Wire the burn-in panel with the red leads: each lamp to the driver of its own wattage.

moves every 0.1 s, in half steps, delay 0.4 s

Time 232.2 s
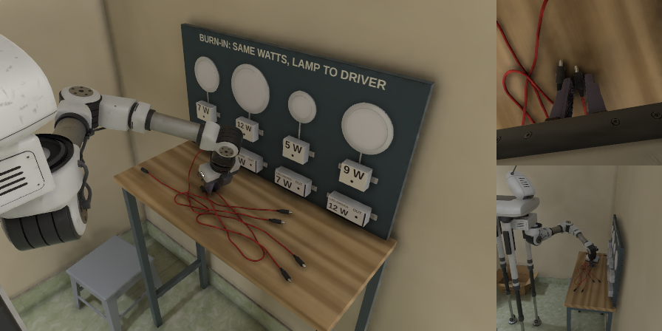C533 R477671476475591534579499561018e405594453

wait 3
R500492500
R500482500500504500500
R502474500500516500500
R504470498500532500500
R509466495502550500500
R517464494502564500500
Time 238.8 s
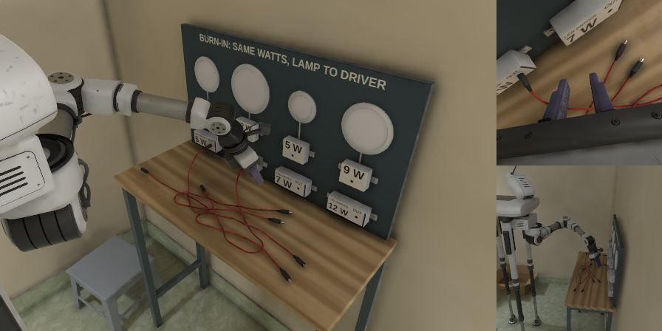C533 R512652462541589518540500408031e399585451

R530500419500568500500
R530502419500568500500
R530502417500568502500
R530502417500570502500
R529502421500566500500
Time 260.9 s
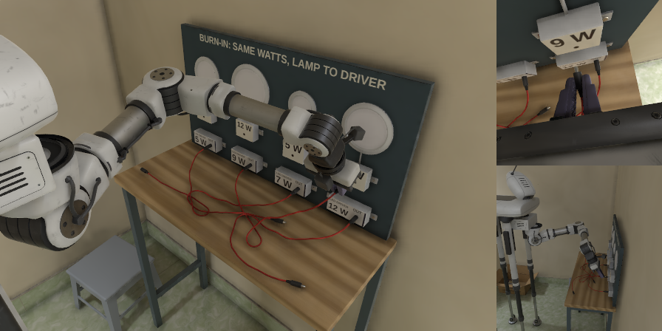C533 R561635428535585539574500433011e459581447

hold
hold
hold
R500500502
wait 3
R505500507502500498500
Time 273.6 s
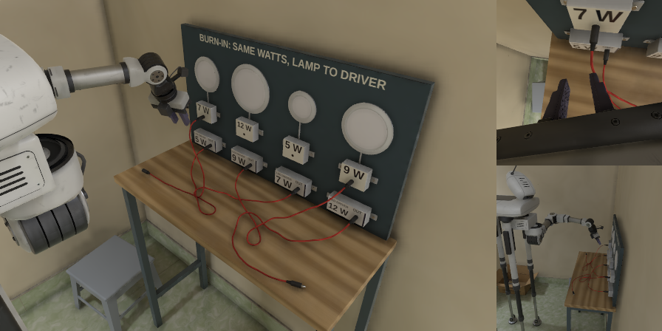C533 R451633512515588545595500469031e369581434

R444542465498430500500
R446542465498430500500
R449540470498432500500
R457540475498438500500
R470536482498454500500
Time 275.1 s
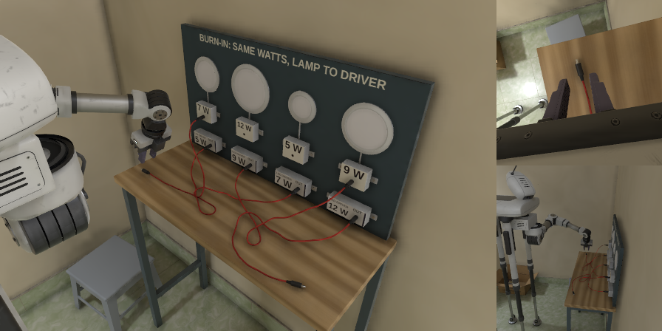C533 R425656496467590530567499575031e368585434

R489530507
R494516503
hold
hold
R500502502500500500470
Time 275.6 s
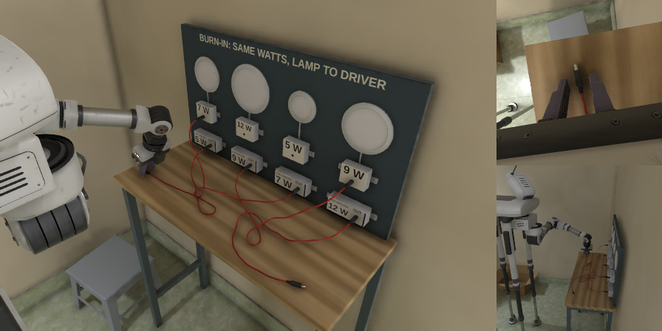C533 R422670499465590527561499579031e369592436

hold
hold
hold
hold
hold
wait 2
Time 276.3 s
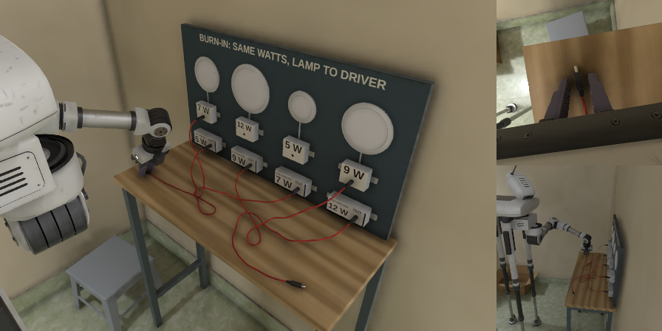C533 R421671499466590528561499579021e369593436

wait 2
R507474495
R516446486500502500500
R540420464500510500500
R561416445500520500500
R582420435500536500500
R594428434500550500500
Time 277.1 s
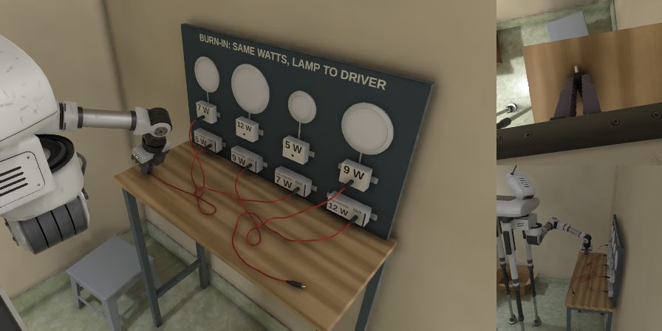C533 R422669499466590527561499579010e369592436

R608440438498560500500
R617452443498566500500
R625464450498568500500
R626468454500568500500
R628474459500568498500
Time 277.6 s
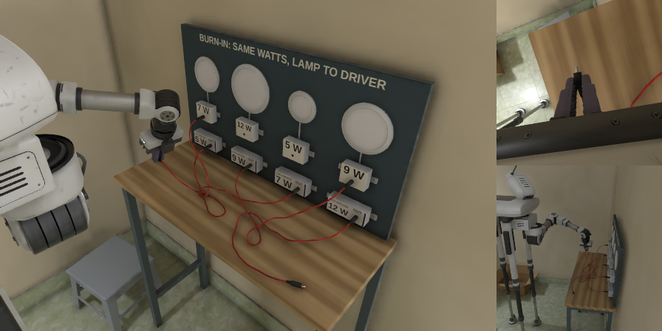C533 R436651488471590534575499566010e371581436

R632478459500568498500
R631480461498568500500
R631480461498568500500
R631482461498568498500
R631484461500566498500
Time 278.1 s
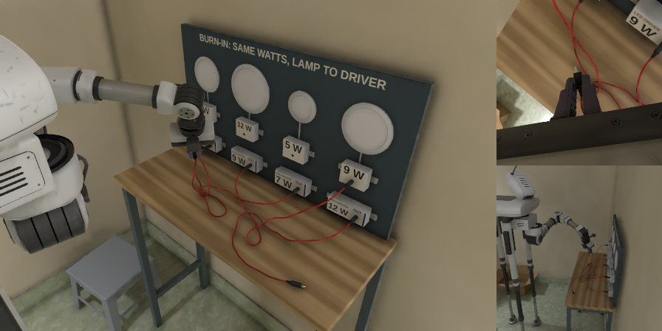C533 R467640475494590544599500514010e382576442

R629488461500556498500
R623492460500544498500
R603498464500526500500
R576504471500512500500
R540504485
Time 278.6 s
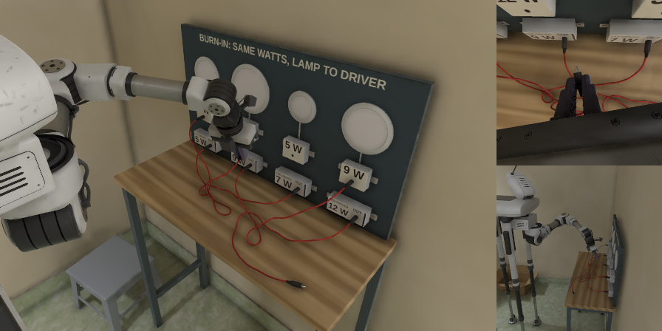C533 R504635465522590538587500451010e401577450

R515502496
hold
hold
R505500507
R512500516
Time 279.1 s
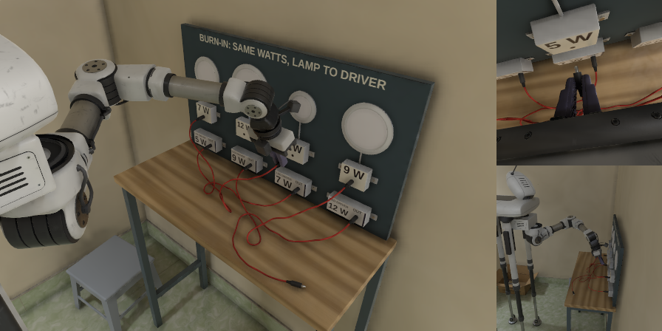C533 R527634457530590532574500433010e421579453

R518500520
R518502518
R516500518
R514500516
R514500516
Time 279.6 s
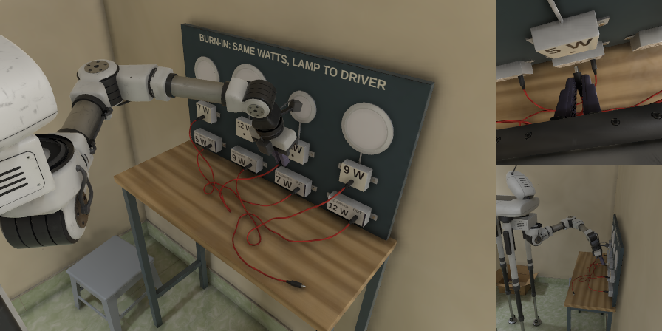C533 R528634458530590532574499433010e422579453

R514500516
R515500514
R513500514
hold
hold
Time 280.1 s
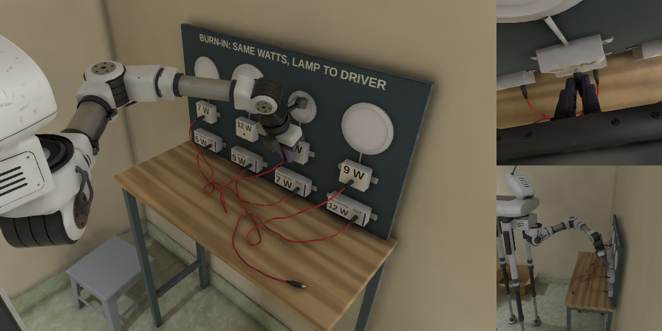C533 R532634463529590532574499433010e425580453

R504500504
R498500498
hold
hold
hold
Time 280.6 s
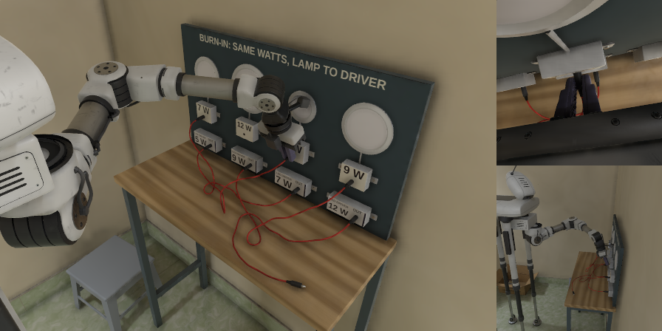C533 R533634464529591531574500433010e426580453

hold
R498498498500500500520
hold
hold
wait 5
R493490491
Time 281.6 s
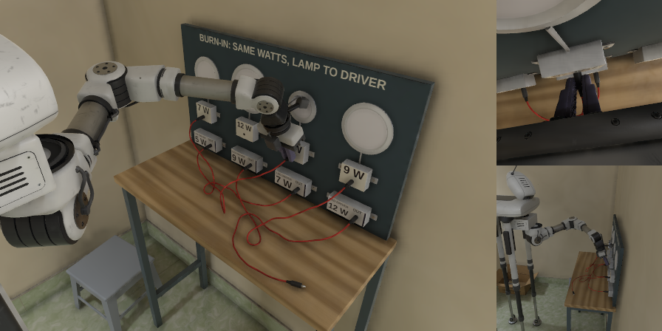C533 R533634464530590533574499433010e425580453

R483472474
R474470445500510500500
R474490410500526500500
R479516387500544500500
R484532377500560500500
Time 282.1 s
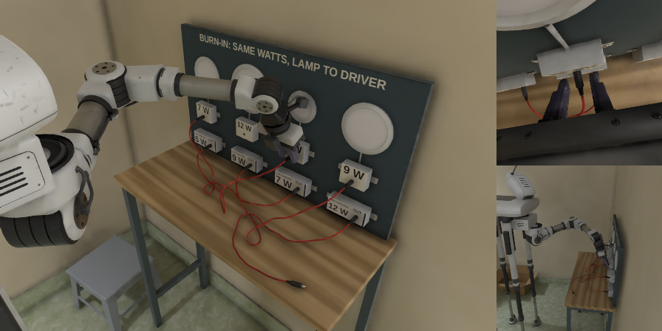C533 R532634463530590532574499433030e425579453

R486540376500570500500
R488546378498574500500
R490548378498574500500
R492548378498574500500
R492550378500574500500
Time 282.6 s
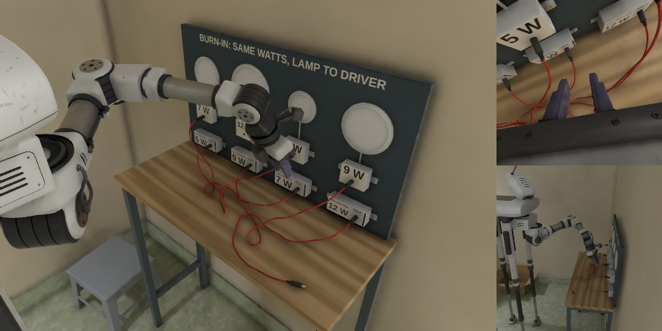C533 R527633440538589524553500415030e419579453

R492550382500574500500
R492550398500562500500
R493550423498546500500
R495540453498528500500
R498520480
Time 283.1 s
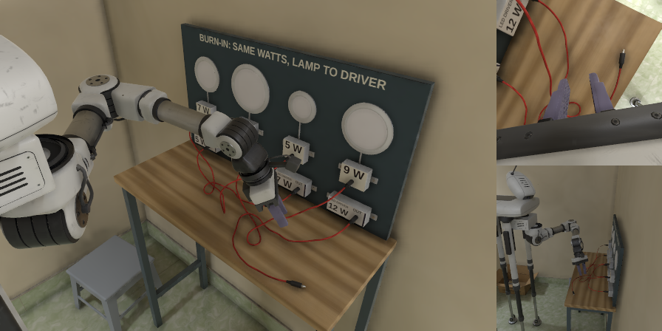C533 R526645409545589496491500400030e420589455

hold
hold
hold
R511524493500494500500
R524550485500490500500
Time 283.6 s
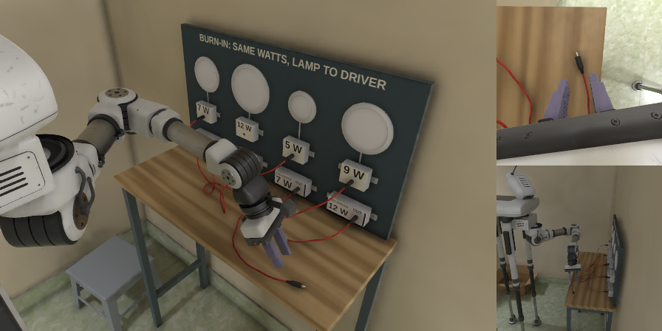C533 R525656392540589480456500410030e427596455

R530564481500488502500
R528558485502488502500
R519546490502492500500
R513532493
R506518497
hold
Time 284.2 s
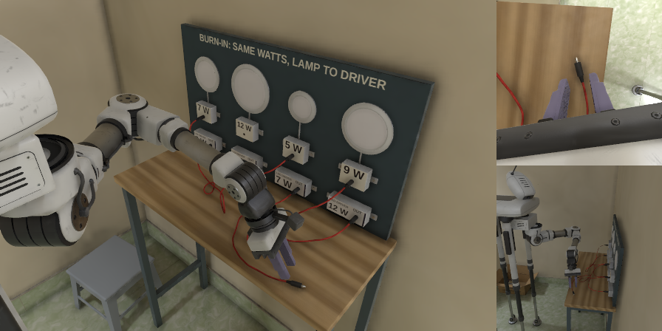C533 R529664390541589482461500408030e433600455

hold
R502502500500500500470
hold
hold
hold
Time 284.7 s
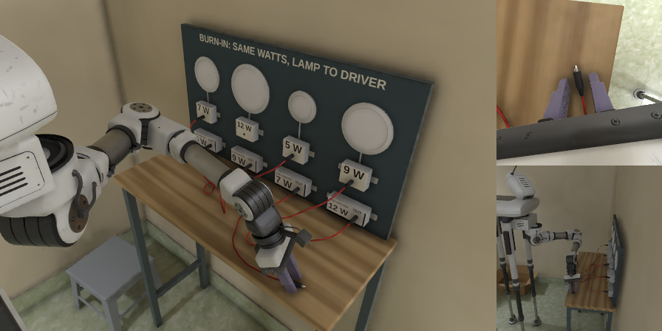C533 R532671388541590484464500407030e438605454

hold
hold
R500502500
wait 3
R495474505
R486446515
R464422532500494500500
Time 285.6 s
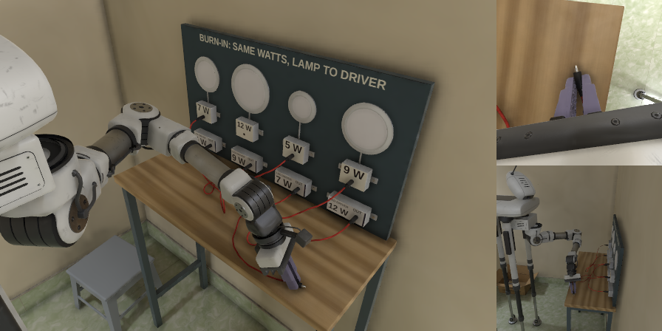C533 R532671388542590484464500407010e438605454

R444416552500486500500
R435418573500474500500
R434426585500462502500
R436438597500454502500
R441450610500452502500
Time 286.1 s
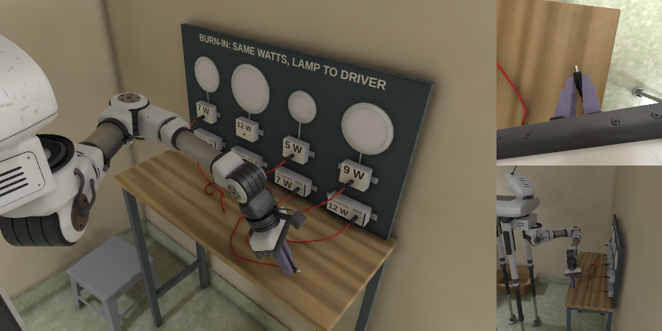C533 R528662391542590485466501406010e433599455

R444462616500450502500
R450468621500450500500
R451474623502450500500
R453476625502450502500
R457478626500450502500
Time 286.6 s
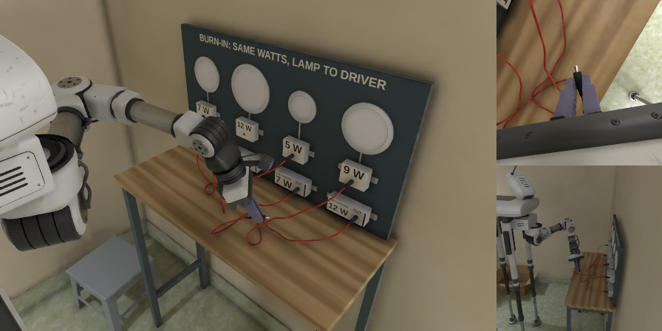C533 R512644413544590499498500400010e404588452

R461482628500450500500
R465484629500450500500
R471486629500452502500
R487492629502460502500
R502498625502468500500
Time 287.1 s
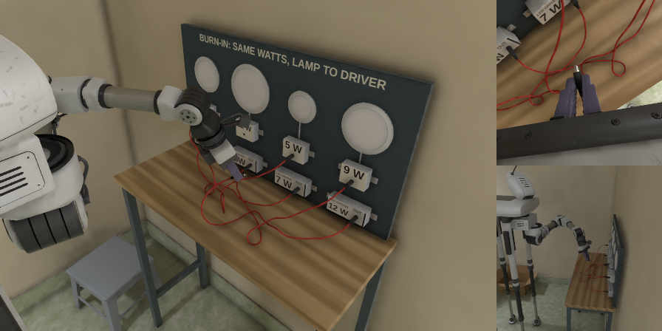C533 R498637444539590517541500409010e385584445

R510502604502480500500
R513504578
R509504541
R504502515
R502500500
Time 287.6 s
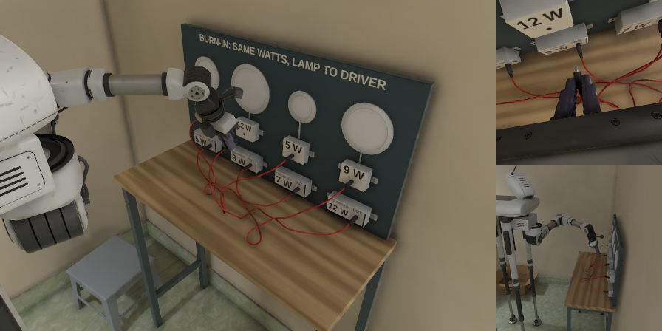C533 R492634480529591531573499432010e385582445

hold
hold
hold
hold
R500500498
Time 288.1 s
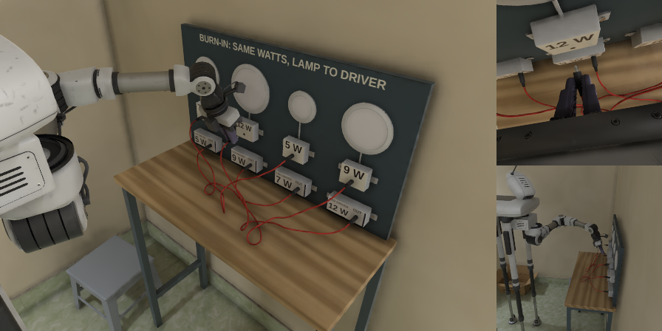C533 R493634488529590532574500433010e389583447

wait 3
R507500507500500498500
R514500516
R518502520
R518502518
R516500516
R514498516502498498500
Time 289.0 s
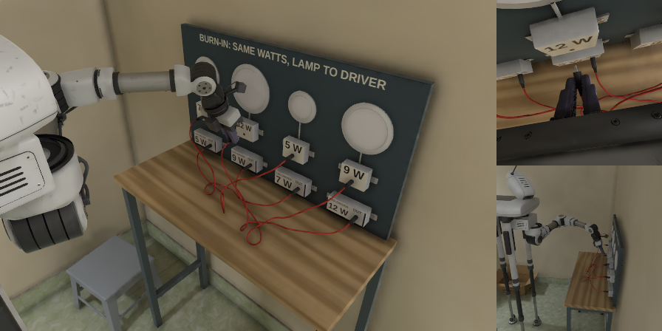C533 R494634488529590532574500433010e389583447

R514500516
R514500516
R514500516
R514500516
hold
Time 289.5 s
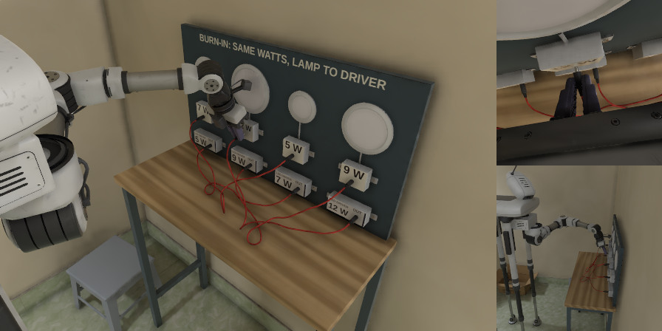C533 R498634492529590532574500433010e394584449

R511500511
hold
hold
R504500504
R500500500
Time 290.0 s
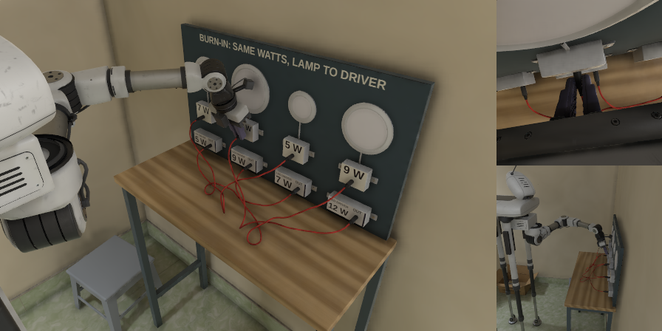C533 R499634494529590532575500434010e396584449

R498500498
hold
hold
R500500498500500502530
hold
hold
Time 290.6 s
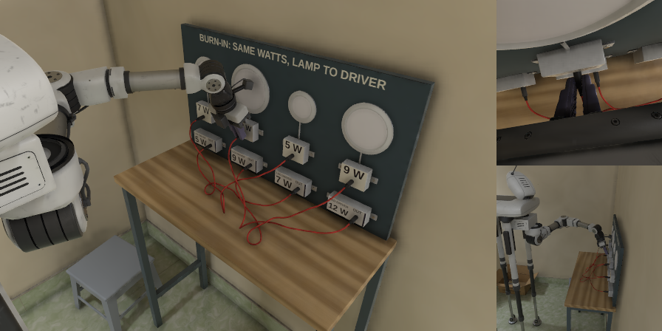C533 R499634494530590533575500434010e395584449

hold
hold
hold
R498496498
R489476491498500500500
R476454477
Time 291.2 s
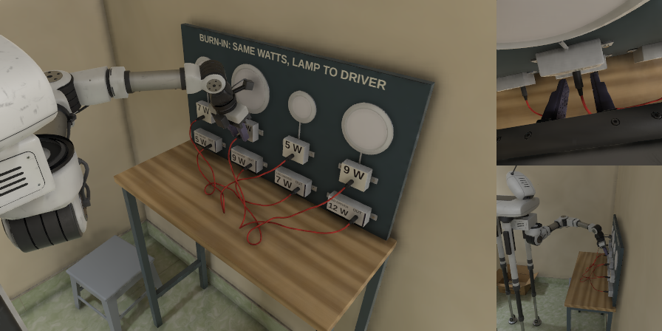C533 R499635493529590533575500434040e395584449

R455442454496500504500e458474479
R437444432493500505500
R427452421493500507500
R427460421493500507500
R437470432493500507500
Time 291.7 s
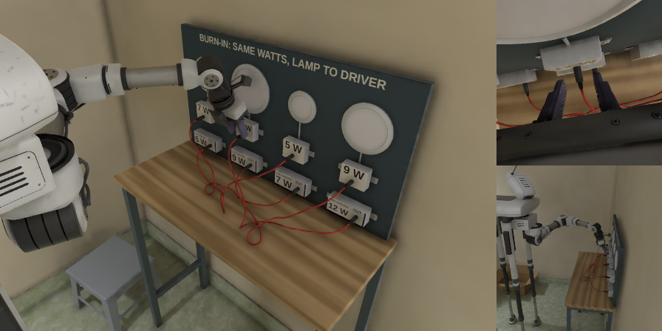C533 R497630491529590532575500434040e393581448

R453478450493500505500
R475488473
R491496489
hold
hold
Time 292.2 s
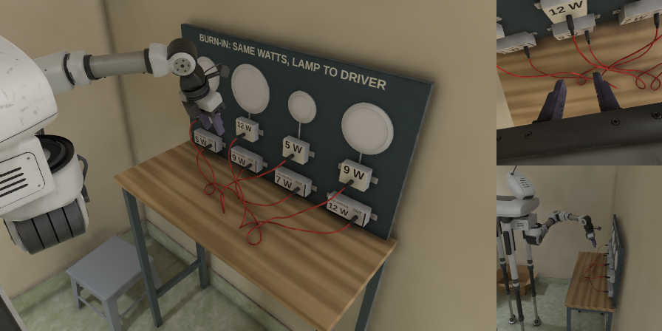C533 R481618473525593528575500434040e378574439

hold
hold
hold
hold
hold
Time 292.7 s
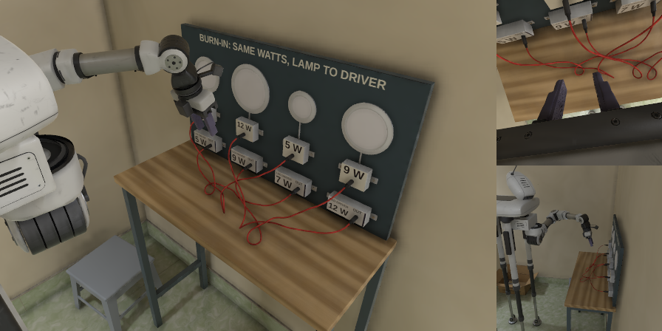C533 R478617469524594526575500434040e376573437

hold
hold
hold
hold
hold
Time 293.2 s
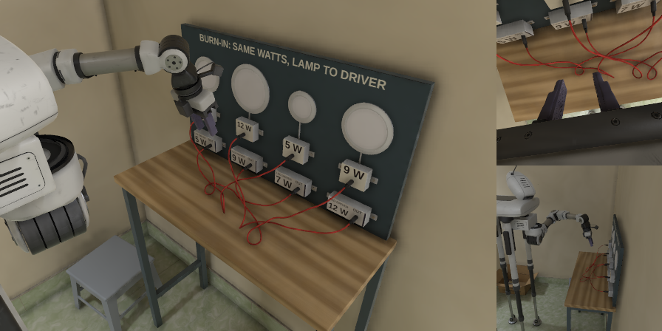C533 R478617469523594526575500434040e376573437

done
